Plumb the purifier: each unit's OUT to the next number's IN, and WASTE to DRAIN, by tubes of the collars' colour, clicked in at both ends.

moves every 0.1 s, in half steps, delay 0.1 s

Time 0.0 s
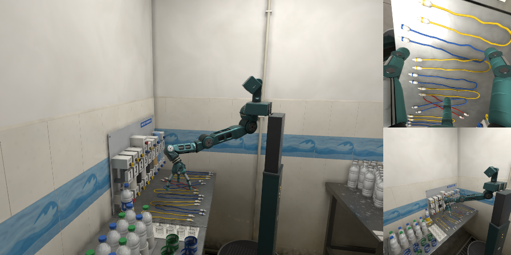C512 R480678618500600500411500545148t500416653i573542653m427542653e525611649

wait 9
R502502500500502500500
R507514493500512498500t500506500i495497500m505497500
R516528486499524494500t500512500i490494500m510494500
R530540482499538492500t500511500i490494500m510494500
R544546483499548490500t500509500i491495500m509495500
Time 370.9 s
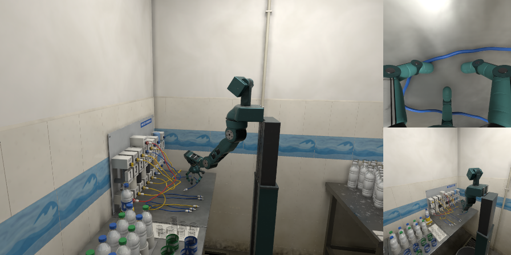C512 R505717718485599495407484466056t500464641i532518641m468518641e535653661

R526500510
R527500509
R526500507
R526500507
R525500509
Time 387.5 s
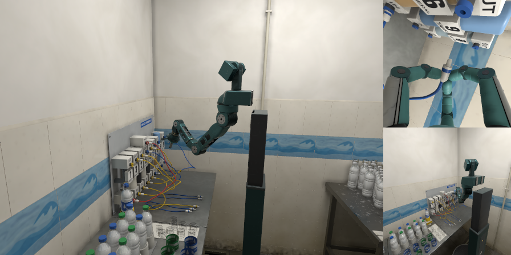C512 R453638739484561577530428563010t500481636i510505636m491505634e509623666

R435504495477520493500
R467502500
R492500500497502497500
R503502500t500520488i482490482m517490485
Rt500516491i486492487m513493489
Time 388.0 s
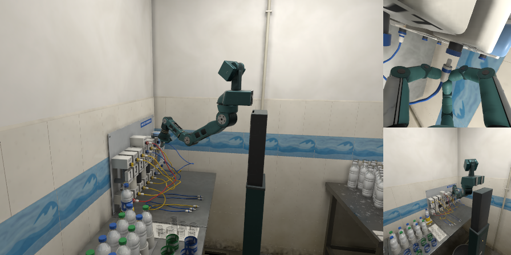C512 R445639738493569572533434567010t500481636i510506636m491505634e500613668

hold
hold
hold
R494496500500500497500
R489492501500500494500
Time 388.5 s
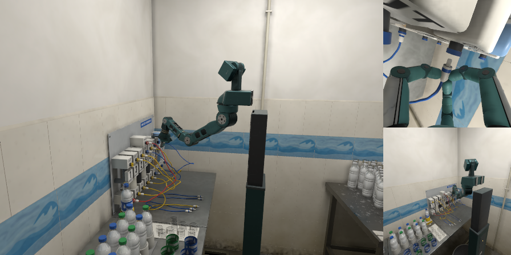C512 R445639738493569572533434567010t500481637i510506636m491505635e500612669

R486492501
R487498502
R490500502
R490500502
R489498501
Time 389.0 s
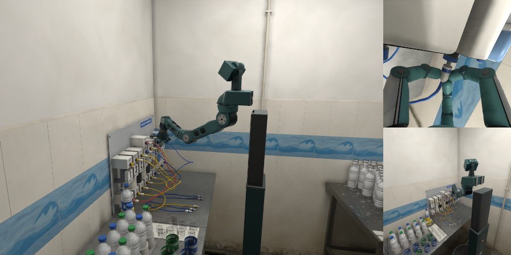C512 R442638739495570571532433567010t500481637i510505636m491505635e498608669

R486498501t500518490i485491486m514492488
R486498501t500519488i483490483m516491485
Rt500521487i482489481m518490483
R489498501501500501500t500521486i481489480m519489482
hold
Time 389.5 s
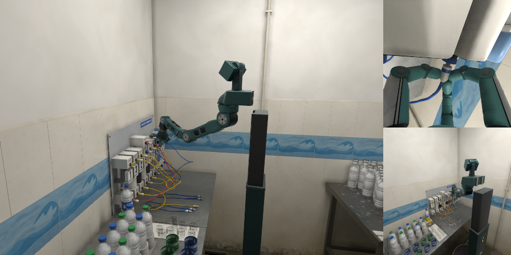C512 R441638739495570572532433567010t500481637i509505636m491505635e497607669

hold
hold
hold
R492498500
R486498501
R480498501
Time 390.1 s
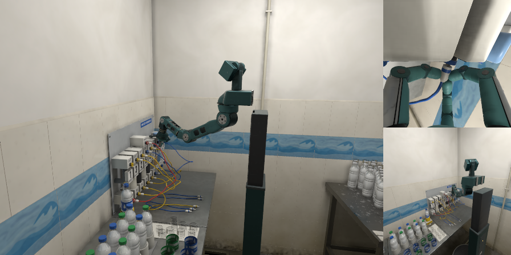C512 R441638739495570572532433567010t500481636i509505636m491505635e497607669

R475496501
R470496500
R466496502
R463496502
R462496500
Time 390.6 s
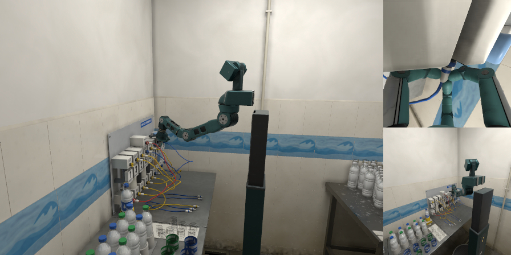C512 R440638739496570571532433567010t500481636i509505636m491505635e495604670

hold
hold
R479496500
R487498499
R497498500
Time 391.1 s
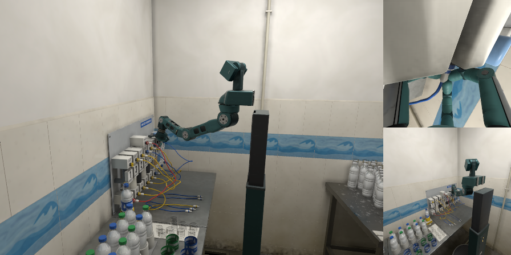C512 R439638739495570572532433567010t500481636i509505636m491505635e495605669

R506498500
R506498500
hold
R504498498t500519489i484491484m515491486
R506498500t500518490i485492486m514492488
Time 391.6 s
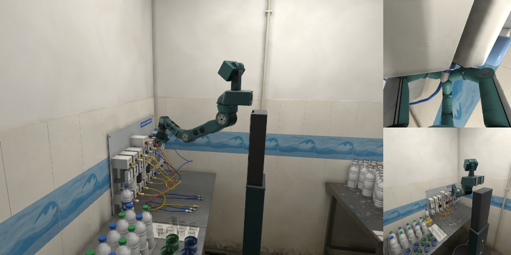C512 R439638739494569572532433567010t500481637i509505636m492505635e496607669

Rt500520488i483490483m516491485
Ri483490482m516491484
R503498500t500515491i489493487m510494489
Rt500505497i501500496m498501498
R503500500t500497499i510506499m489506501
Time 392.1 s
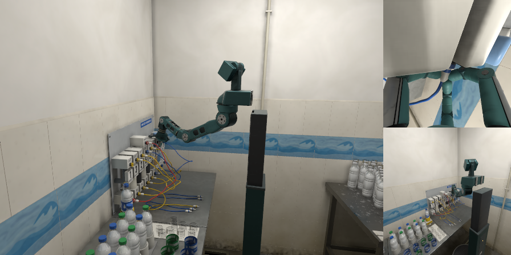C512 R440638739495569572532433567010t500480637i509505636m492505635e496607669

R501500499t500496499i511507500m488507502
R503500497t500496500i511506502m487507503
R501502496500498500500i506503502m493504502
R500502494t500500501i503502501m499501500
R501500493t500501500
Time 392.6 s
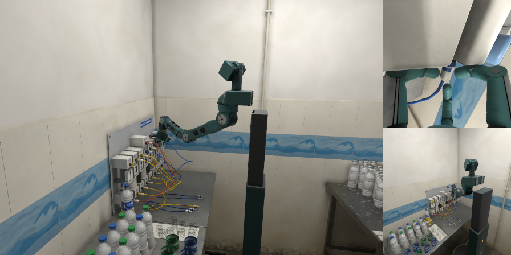C512 R440638739494569572532433567033t500476636i521512636m478513637e497607669

R504492487
R507484480i499500500
R516478477
R523478475
R518486484i499499500
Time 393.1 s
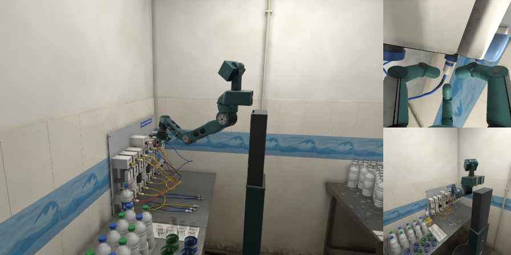C512 R442635734494569572531433567031t500477636i521512637m479512636e498611667

hold
hold
hold
hold
hold
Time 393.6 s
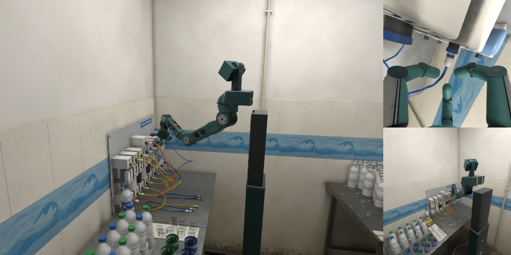C512 R444633733494569572531433567031t500477636i520512636m479512636e498612666

R526496502498500514500
R550494502496498529500
R563506490496496529500
R556516477497496521500
R533516479498498511500
